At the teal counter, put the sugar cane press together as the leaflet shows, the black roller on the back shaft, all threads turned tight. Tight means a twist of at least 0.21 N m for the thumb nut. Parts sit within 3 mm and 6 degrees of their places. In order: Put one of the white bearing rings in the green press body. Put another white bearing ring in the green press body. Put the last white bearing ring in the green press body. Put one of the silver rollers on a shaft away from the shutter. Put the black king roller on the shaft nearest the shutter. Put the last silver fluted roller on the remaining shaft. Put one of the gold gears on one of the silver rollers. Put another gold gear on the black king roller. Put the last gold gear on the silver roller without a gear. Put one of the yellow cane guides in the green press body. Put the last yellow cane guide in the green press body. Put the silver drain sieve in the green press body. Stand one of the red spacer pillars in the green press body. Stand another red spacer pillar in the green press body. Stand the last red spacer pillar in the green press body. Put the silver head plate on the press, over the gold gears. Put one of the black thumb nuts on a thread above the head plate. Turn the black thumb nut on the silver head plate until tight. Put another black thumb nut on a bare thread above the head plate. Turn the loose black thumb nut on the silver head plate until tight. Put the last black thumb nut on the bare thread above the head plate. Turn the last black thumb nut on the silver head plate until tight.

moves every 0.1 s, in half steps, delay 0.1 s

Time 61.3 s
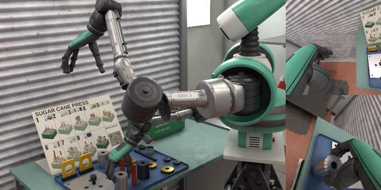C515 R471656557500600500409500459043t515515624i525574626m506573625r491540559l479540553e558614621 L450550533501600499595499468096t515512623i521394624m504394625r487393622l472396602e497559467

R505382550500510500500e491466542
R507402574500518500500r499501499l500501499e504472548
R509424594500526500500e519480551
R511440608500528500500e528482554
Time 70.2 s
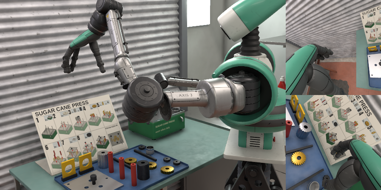C515 R490637635500600501401499517065t515507624i524587625m506587625r490540566l479539560e595601656 L450550533501600499595499468096t515512623i521394624m504394625r487393622l472396602e497558467

R502538386500468500500
R504540387500468500500t500499500m500501500
R506542387500468500500
R505542389500468500500t500499500i500501500
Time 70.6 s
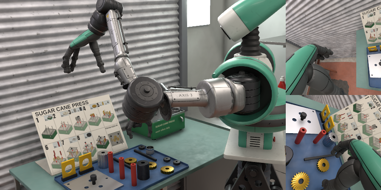C515 R491645612500600501400500494066t515506624i524587625m506588625r490540566l479539560e591607651 L450550533501600499595499468096t515512623i521394624m504394625r487393622l472396602e497558467

R505540389500468500500
R504544398498472500500
R505548414498476500500
R504540442500484500500
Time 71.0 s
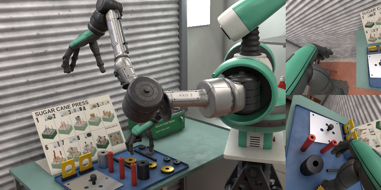C515 R492654591500600501403500475067t515506624i524588625m506588625r490540566l479539560e586614644 L450550533501600499595499468096t515512623i521394624m504394625r487393622l472396602e497558467

R503522473500492500500
hold
hold
hold
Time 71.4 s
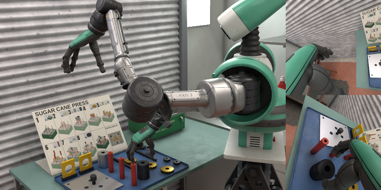C515 R492657588500600501404500471067t515506624i524588625m506588625r490540566l479539560e586615642 L450550533501600499595499468096t515512623i521394624m504394625r487393622l472396602e497558467

hold
hold
R500516502498500500500
R503532504t500503500i500498500m500497500
R503540504t500506500i500495500m500495500
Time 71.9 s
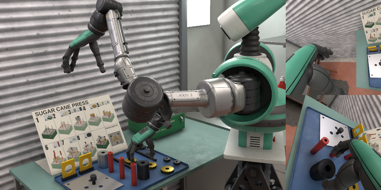C515 R493660588500600500404500471067t515506624i524588625m506588625r490540566l479539560e587616642 L450550533501600499595499468096t515512623i521394624m504394625r487393622l472396602e497558467

R500534502m500495500
R500522498t500505500i500495500m500495500
R500510498t500504500i500495500m500495500
Rt500504500i500495500m500495500
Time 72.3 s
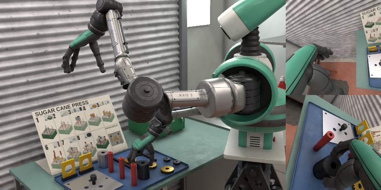C515 R493665588500600500404500471054t515512624i524582625m506581625r490540566l479539560e587617641 L450550533501600499595499468096t515512623i521394624m504394625r487393622l472396602e497558467

Rt500499500i500495500m500495500
Ri500495500m500495500
Ri500495500m500495500
Ri500498500m500495500
